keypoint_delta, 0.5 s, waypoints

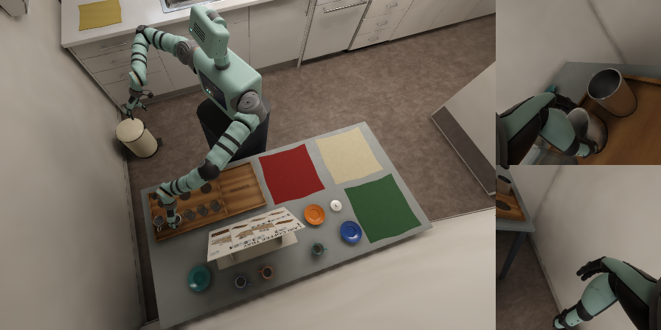R -611 1005 743, 0 100 -1, -75 0 -66, 72, tips 13 -3 105, 18 81 105, 3 82 106. L -397 1177 201, 0 100 0, -11 0 99, 50, tips 13 -9 105, 18 -71 105, 4 -72 105. Base. Camera 2066, -2 92 40, 100 2 0

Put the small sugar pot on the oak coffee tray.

R500500499503499505496500499t500500500i500500500m500500500 L500500500499500516502500483t500513500i500490500m500490500 B501500500
